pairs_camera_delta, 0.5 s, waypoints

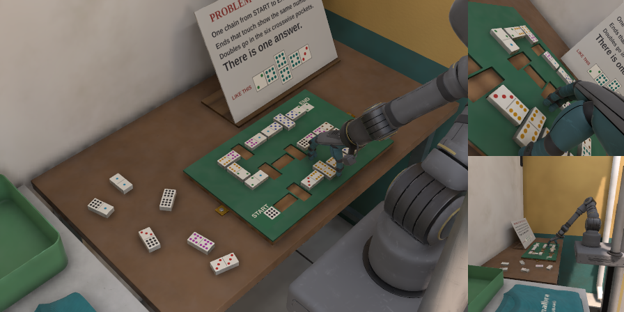R 213 17 1369, 0 71 70, -70 -50 51, 65, tips 13 0 105, 18 78 106, 4 78 105. Base. Camera 1017, 0 -71 -70

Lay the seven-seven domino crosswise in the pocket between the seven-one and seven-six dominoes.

position x=-143 y=+25 z=-59 rotation rx=-0.1 ry=-2.8 rz=-3.0 grip=+7 thumb thumb_x=+0 thumb_y=-3 thumb_z=+0 index index_x=+0 index_y=+3 index_z=+0 middle middle_x=+0 middle_y=+3 middle_z=+0 | base forward=+0 left=+0 turn_left=+0.0
